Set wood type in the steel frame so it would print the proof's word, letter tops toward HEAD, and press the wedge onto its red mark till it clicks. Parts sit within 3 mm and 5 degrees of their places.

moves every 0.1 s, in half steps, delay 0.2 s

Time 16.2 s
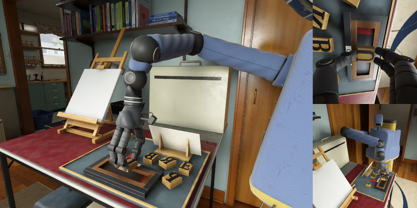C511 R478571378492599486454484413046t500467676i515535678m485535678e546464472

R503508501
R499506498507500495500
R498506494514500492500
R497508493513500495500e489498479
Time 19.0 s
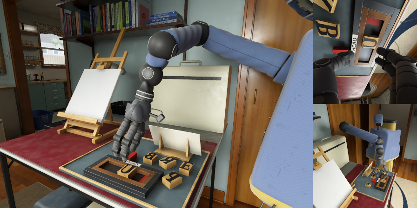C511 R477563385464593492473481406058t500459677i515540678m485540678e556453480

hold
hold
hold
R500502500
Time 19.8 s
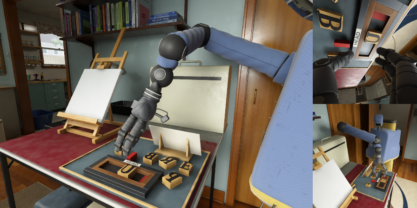C511 R476562387457590492477480405058t500459677i515540678m485540678e558452482

R506502510 B497507500
R508502514 B497508500
R507502517 B496509500
R509502518 B495510500
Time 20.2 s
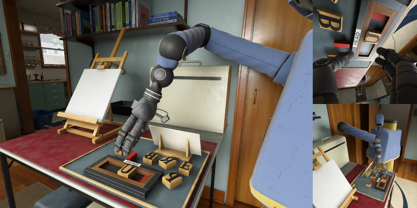C511 R477562386457590492477481405058t500459677i515540678m485540678e558452482

R511502517 B495511500
R512502519 B495512500
R512502523 B495513500
R512502525 B494513500
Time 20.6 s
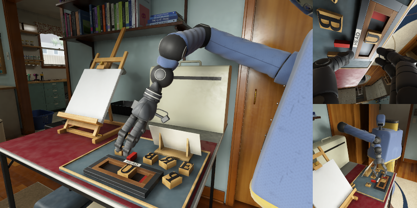C511 R477562386457590492477480405058t500459677i515540678m485540678e559453482

R512502525 B494514500
R514500524 B494514500
R514502524e538506547 B493515500
R516502528e542506550 B493515501
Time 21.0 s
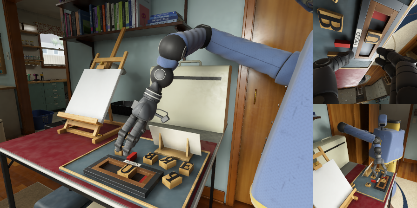C511 R477562387457590492477480405058t500459677i515540678m485540678e561453481

R515500526e542510550 B493515501
R516502528e544510549 B493515500
R516502528 B493516500
R515504533 B493517501
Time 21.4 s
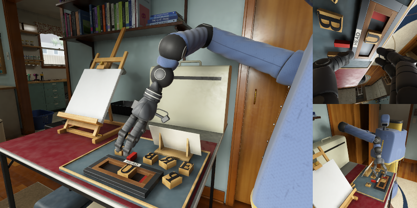C511 R477561386457590492477481405058t500459677i515540678m485540678e563453481

R514506535 B493516501
R512506536 B494514500
R515502531 B495512499
R514502524 B495511499
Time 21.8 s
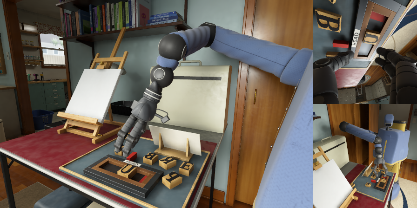C511 R476562386457590492477481405058t500459677i515540678m485540678e566455482

R512502519 B495511500
R509502516 B496510500
R508502514 B496509500
R508502514 B496509500
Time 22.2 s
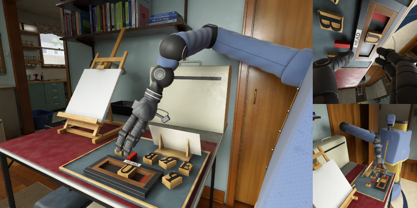C511 R477562387457590492477481405058t500459677i515540678m485540678e569456481

R507500512 B497508500
R506500510e516494508 B497506500
R506502509e514494507 B498505500
R504502505e511498506 B498504500
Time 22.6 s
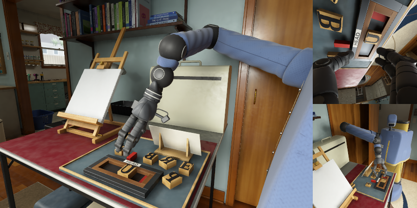C511 R477562387457590492477481405058t500459677i515540678m485540678e570456480

hold
hold
hold
hold
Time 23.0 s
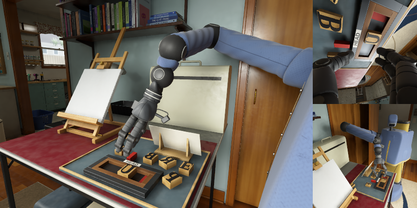C511 R477562386457590492477481405058t500459677i515540678m485540678e571456480

hold
R499486498
R500472500503498501500
R498466516514494507500
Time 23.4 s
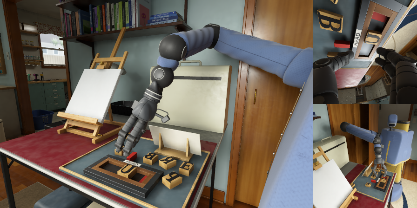C511 R477561387457590492477481405058t500459677i515540678m485540678e571455480

R495468536528486515500
R490480567538474515500e530456494
R486492592545466510500e538466504
R483500608546460503500e543482515
